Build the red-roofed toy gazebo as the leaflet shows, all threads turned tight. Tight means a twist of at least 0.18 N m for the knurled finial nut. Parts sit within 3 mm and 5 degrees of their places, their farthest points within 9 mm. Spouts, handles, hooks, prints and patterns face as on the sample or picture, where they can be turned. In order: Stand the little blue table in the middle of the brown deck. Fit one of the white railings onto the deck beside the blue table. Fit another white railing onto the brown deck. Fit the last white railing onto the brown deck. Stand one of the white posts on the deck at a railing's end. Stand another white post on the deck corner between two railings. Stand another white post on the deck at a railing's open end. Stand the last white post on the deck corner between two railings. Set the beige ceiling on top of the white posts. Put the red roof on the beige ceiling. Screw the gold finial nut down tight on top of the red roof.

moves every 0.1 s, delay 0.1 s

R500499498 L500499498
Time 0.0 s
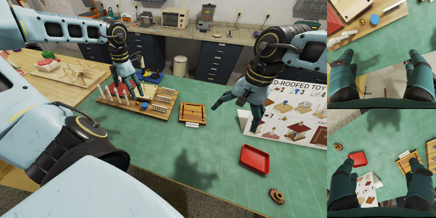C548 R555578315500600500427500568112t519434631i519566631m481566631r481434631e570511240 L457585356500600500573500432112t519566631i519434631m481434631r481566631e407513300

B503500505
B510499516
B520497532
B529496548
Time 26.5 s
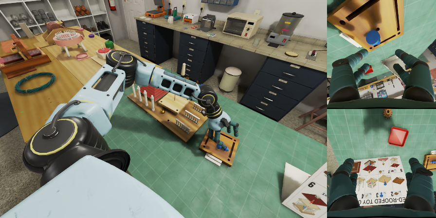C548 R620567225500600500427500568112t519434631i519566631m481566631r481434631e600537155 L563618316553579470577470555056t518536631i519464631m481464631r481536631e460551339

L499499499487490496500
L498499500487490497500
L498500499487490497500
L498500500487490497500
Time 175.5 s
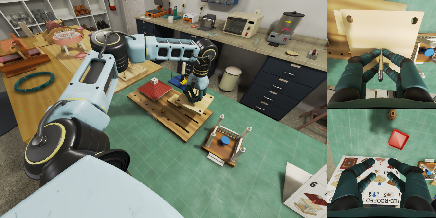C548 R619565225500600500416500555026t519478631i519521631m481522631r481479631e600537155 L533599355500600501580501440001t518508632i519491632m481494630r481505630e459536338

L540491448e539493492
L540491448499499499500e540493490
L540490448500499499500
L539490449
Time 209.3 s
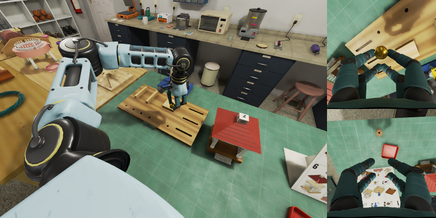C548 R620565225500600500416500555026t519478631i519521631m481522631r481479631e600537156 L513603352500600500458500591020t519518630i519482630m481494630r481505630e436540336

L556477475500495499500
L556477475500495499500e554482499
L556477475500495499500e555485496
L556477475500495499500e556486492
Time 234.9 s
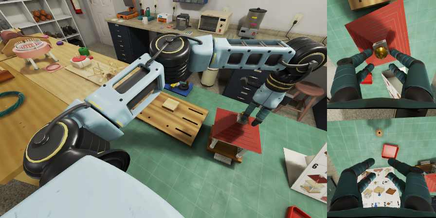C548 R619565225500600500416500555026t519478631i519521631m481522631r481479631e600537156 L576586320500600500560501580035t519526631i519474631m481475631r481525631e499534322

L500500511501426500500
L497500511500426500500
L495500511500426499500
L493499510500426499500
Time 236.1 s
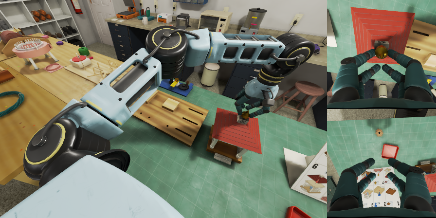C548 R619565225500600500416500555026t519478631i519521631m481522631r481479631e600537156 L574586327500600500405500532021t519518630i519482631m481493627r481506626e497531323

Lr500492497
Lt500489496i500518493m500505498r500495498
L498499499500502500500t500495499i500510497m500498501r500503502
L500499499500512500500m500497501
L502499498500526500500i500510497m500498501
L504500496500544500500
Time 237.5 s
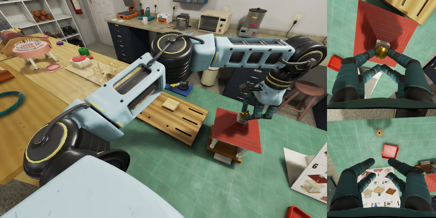C548 R619565225500600500416500555026t519478631i519521631m481522631r481479631e600537156 L577586322500600500520500598020t519518630i519481631m481493627r481506627e500533321

L492500492500568500500r500492496
L490500493500568500500t500488495
L489500495500568500500
L488500497500569500500
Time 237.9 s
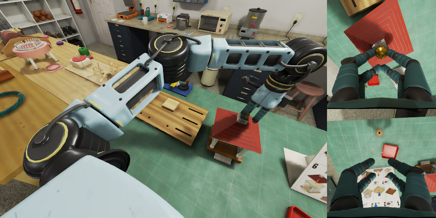C548 R619565225500600500416500555026t519478631i519521631m481522631r481479631e600537156 L575586319500600500585500553020t519517631i519481631m481494627r481506627e498534323

L488499499500569500500
L488500501500569500500
L488500503500568500500
L489500505500568500500
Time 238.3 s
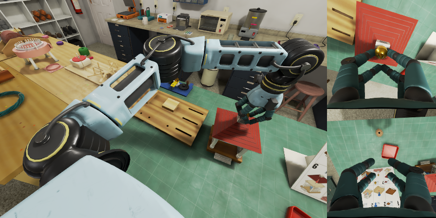C548 R619565225500600500416500555026t519478631i519521631m481522631r481479631e600537156 L571586319500600500597500474020t519517630i519481631m481494627r481505627e495536326

L490499507500569500500
L492499508500569500500
L494500509500569500500
L496500510500568500500
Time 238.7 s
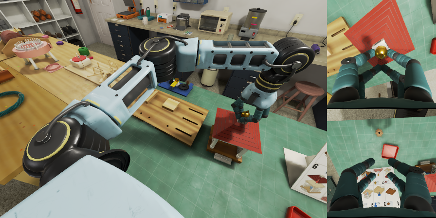C548 R619565225500600500416500555026t519478631i519521631m481522631r481479631e600537156 L568586321500600500547500412020t519517630i519481631m481494627r481505627e492537328

L498499510500568500500
L500499510500569500500
L502500510500569500500
L504500509500569500500
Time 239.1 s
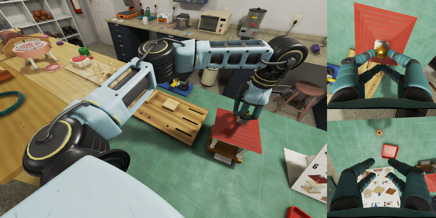C548 R619565225500600500416500555026t519478631i519521631m481522631r481479631e600537155 L568586324500600500469500405020t519517630i519481631m481494627r481505627e491539329

L505500507500567500500
L505499505500559500500
L504499503500547500500t500491497i500517494m500506497r500494497
L502500502500529500500t500497499i500506498m500502499r500498499
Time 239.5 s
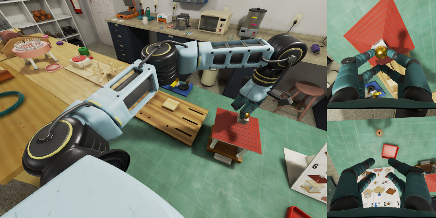C548 R619565225500600500416500555026t519478631i519521631m481522631r481479631e600537155 L570586327500600500411500455020t519517630i519481631m481494627r481505627e493540328

Lt500501500i500499500m500499500r500501500
Lt500503500i500497500m500497500r500503500
Lt500505500i500495500m500495500r500505500
Lt500508500i500493499m500487502r500514502
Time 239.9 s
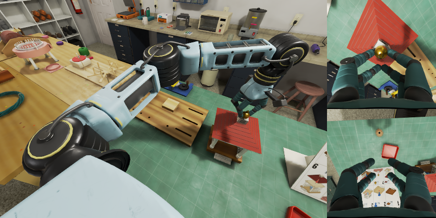C548 R619565225500600500416500555026t519478631i519521631m481522631r481479631e600537156 L571586328500600500402500479024t519519630i519479631m481492627r481507627e494541327

Lt500505501i500494500m500486503r500515503
L498499499i500498500m500488503r500513503
Lm500492502r500508502
hold
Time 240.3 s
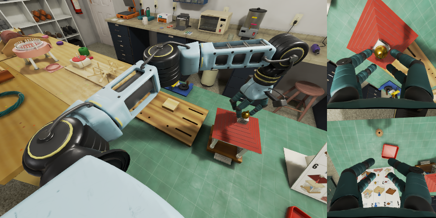C548 R619565225500600500416500555026t519478631i519521631m481522631r481479631e600537156 L571586328500600500402500479036t519526631i519473631m481480630r481521630e494541327

Li500501500m500497501r500503501
hold
hold
L497499499500487500500e500496499
L494499498500472500500
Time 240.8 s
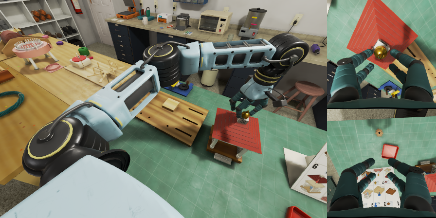C548 R619565225500600500416500555026t519478631i519521631m481522631r481479631e600537156 L571586327500600500402500478035t519525631i519474631m481475631r481525631e494541327

L492499496500453500500
L491499494500440500500
L491500492500431500500
L492500490500428500500
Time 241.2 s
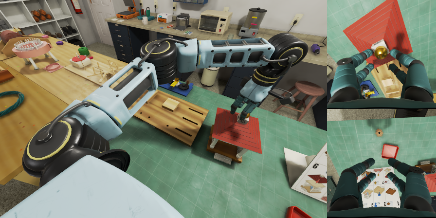C548 R619565225500600500416500555026t519478631i519521631m481522631r481479631e600537156 L569586326500600500429500430035t519525631i519474631m481475631r481525631e493539328

L495500489500427500500
L497499489500426500500
L500499489500426500500
L502499489500426500500
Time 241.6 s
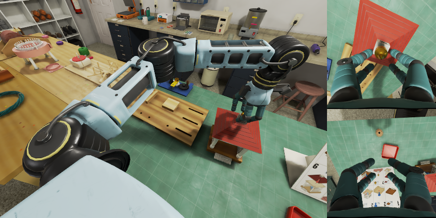C548 R619565225500600500416500555026t519478631i519521631m481522631r481479631e600537156 L568586322500600500508500400035t519525631i519474631m481475631r481525631e491538329

L504499490500427500500
L506500491500427500500e509493493
L508500493500427500500
L509499496500426500500
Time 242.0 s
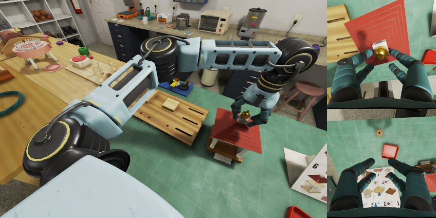C548 R619565225500600500416500555026t519478631i519521631m481522631r481479631e600537156 L570586319500600500581500442035t519525631i519474631m481475631r481525631e493537327

L510499498500427500500
L510499501500427500500
L509500503500427500500
L508500505501426500500
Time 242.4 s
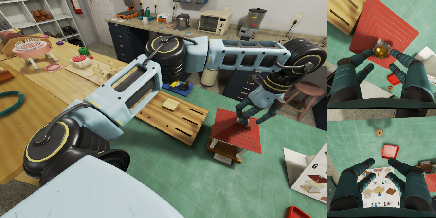C548 R619565225500600500416500555026t519478631i519521631m481522631r481479631e600537156 L574586319500600499597500524035t519525631i519474631m481475631r481525631e497535324

L506499507501426500500
L505499509501427500500
L502499510500427500500
L500499511500427499500
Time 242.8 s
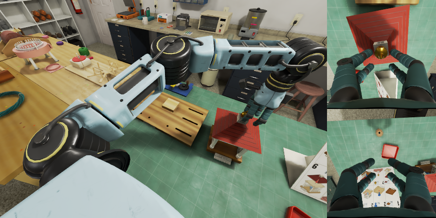C548 R619565225500600500416500555026t519478631i519521631m481522631r481479631e600537156 L576587321500600500543500590035t519525631i519474631m481475631r481525631e499535322

L498499511500427499500
L496499511500427500500
L493499510500427500500
L491500509500428500500e494493502
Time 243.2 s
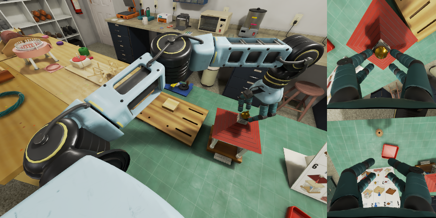C548 R619565225500600500416500555026t519478631i519521631m481522631r481479631e600537156 L576586325500600500459500591035t519525631i519474631m481475631r481525631e499534321

L491500507500437500500
L492499504500450500500
L494499502500469500500
hold
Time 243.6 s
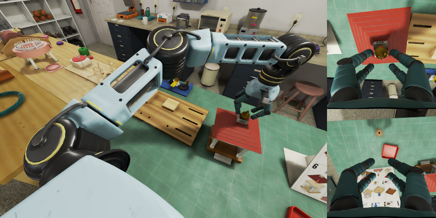C548 R619565225500600500416500555026t519478631i519521631m481522631r481479631e600537156 L574586327500600500410500543035t519525631i519474631m481475631r481525631e497531322

hold
hold
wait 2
Lt500495500i500505500m500505500r500495500
hold
